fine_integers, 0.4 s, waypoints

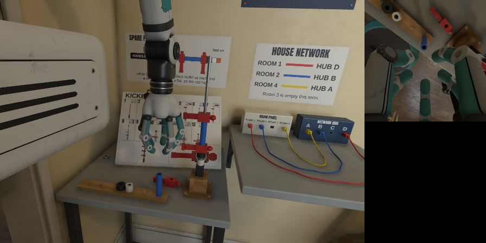R 490 -25 181, -1 -1 -100, -12 -99 1, 44, tips 0 -30 146, 28 -9 146, 17 24 146, -18 24 147, -29 -9 146. Base. Camera 15 -215 422, 92 25 -31, 28 -96 5
49047,-2529,18075,31262,-1887,-108,4353,0,-2991,14630,2829,-889,14622,1727,2396,14631,-1772,2402,14664,-2851,-928,14647,0,0,0

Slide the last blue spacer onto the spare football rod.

48769,-2261,14467,31427,-728,-21,4321,0,-3073,14634,2871,-888,14624,1728,2419,14613,-1787,2433,14635,-2850,-943,14631,-11,-1,0
